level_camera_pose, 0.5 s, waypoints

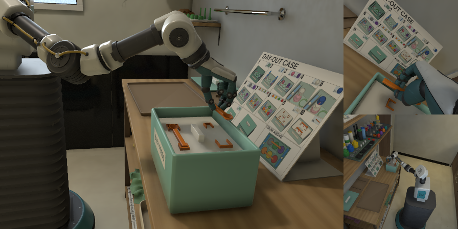R 133 241 757, 9 99 4, 96 -10 25, 8, tips 15 33 124, 23 56 126, 7 56 125, -10 42 58, -22 41 52. Base. Camera 1186, 2 34 94, 100 -4 0
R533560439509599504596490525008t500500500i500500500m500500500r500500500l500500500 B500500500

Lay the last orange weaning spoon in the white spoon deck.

R532559441510599503596490525000t501507498i499496499m499497499l501499501 B506476468
